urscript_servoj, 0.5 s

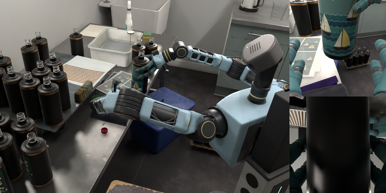R joints 90 -1 -72 64 85 -44 -94, 576 228 228, 35 81 -47, -92 39 0, 77, tips 19 -46 131, 19 47 131, -19 44 131, -19 -43 131. L joints -33 123 -4 92 -135 -63 -38, 534 305 150, 48 -87 -13, -87 -49 0, 108, tips 18 62 131, 19 -63 131, -19 -63 132, -19 62 132. Torso joints 506. Camera -479 790 885, 72 -41 -57, -47 -88 5
servoj([1.5731, -0.0166, -1.2570, 1.1224, 1.4884, -0.7741, -1.6386]) # right
rq_move(79) # right
set_thumb([0.019, -0.046, 0.131]) # right
set_index([0.019, 0.047, 0.131]) # right
set_middle([-0.019, 0.044, 0.131]) # right
set_ring([-0.019, -0.043, 0.131]) # right
servoj([-0.5751, 2.1396, -0.0633, 1.6027, -2.3599, -1.0994, -0.6652]) # left
rq_move(8) # left
set_thumb([0.018, 0.062, 0.131]) # left
set_index([0.019, -0.063, 0.131]) # left
set_middle([-0.019, -0.063, 0.132]) # left
set_ring([-0.019, 0.062, 0.132]) # left
set_torso([0.506])

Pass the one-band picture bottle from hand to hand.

servoj([1.5755, -0.0152, -1.2569, 1.1256, 1.4878, -0.7762, -1.6351]) # right
rq_move(112) # right
set_thumb([0.019, -0.010, 0.124]) # right
set_index([0.019, -0.008, 0.115]) # right
set_middle([-0.019, -0.007, 0.115]) # right
set_ring([-0.019, 0.009, 0.113]) # right
servoj([-0.7528, 2.2514, 0.1893, 1.6421, -2.2152, -0.9170, -0.7450]) # left
rq_move(58) # left
set_thumb([0.018, 0.055, 0.130]) # left
set_index([0.019, -0.056, 0.131]) # left
set_middle([-0.019, -0.056, 0.131]) # left
set_ring([-0.019, 0.057, 0.131]) # left
